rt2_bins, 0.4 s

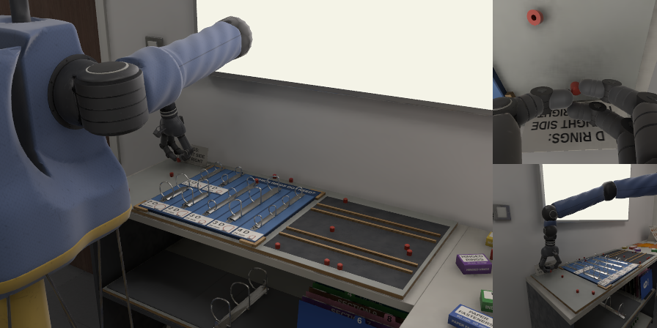R 812 237 826, 21 -3 -98, 16 99 0, 0, tips 0 -14 159, 15 14 162, -15 1 157. Base. Camera -735 -1113 1599, 77 52 -36, 56 -83 -1

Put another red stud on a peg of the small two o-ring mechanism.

0 146 66 161 128 128 117 255 128 129 128 128 127 127 128 128 128 128 128 128
